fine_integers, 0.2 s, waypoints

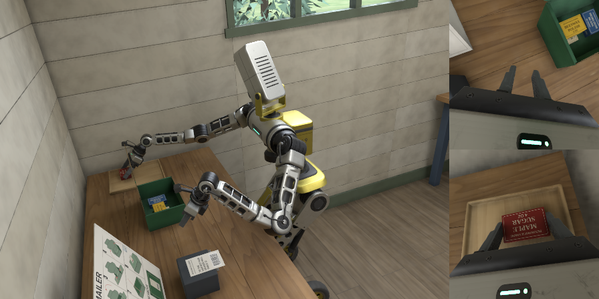R 742 -347 30, 71 9 -70, 12 -99 0, 85. L 510 274 104, 48 -29 -83, -52 -85 0, 34. Base. Camera 556 1304 892, -19 -87 -45, -96 27 -10
74162,-34665,2989,-28480,-1728,-11924,8466,50996,27394,10416,27522,-7766,8438,3379,0,0,0

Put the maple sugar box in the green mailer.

73773,-34766,4887,-28472,-1710,-11954,7461,50977,27398,10433,27520,-7766,8444,3379,-14,0,0
